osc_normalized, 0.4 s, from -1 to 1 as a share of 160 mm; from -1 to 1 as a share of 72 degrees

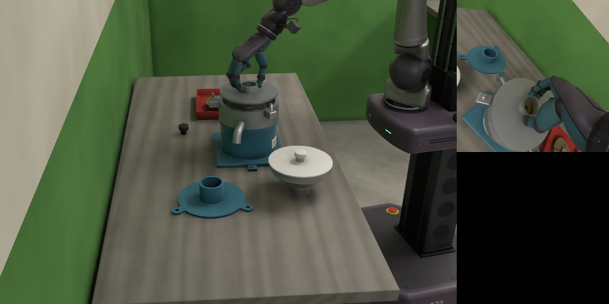R 575 56 199, -2 1 -100, 100 9 -2, 40, tips 15 20 124, 24 75 125, 6 74 125, -10 43 56, -22 42 51. Base. Camera 996 1455 784, -22 -85 -48, -97 25 0

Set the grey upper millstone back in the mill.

[-0.003, 0.002, -0.066, 0.000, 0.000, 0.000, 0.47, 0.000, 0.000, 0.000, 0.000, 0.000, 0.000, 0.000, 0.000, 0.000, 0.000, 0.000, 0.000, 0.000, 0.000, 0.000, 0.000, 0.000, 0.000]
